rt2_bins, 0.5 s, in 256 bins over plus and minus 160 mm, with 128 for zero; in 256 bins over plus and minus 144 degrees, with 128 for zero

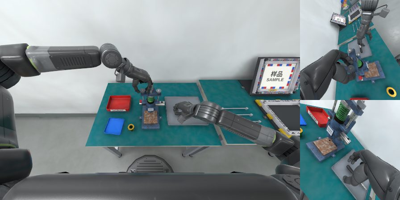R 361 -175 911, 0 0 -100, 94 35 0, 50, tips 15 14 124, 23 79 125, 6 79 125, -10 40 66, -21 39 59. L 428 37 1059, -1 0 -100, -29 96 0, 30, tips 15 -25 124, 24 -69 126, 6 -69 125, -10 -40 66, -22 -39 59. Base. Head 0 52. Camera 69 -1 1443, 61 0 -79, 0 -100 0

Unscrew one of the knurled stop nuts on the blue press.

0 128 128 128 128 128 128 121 128 128 128 128 128 128 128 128 128 128 128 128 128 128 128 129 129 128 128 128 81 176 128 128 128 128 128 128 128 128 128 128 128 128 128 128 128 128 128 128 128 128
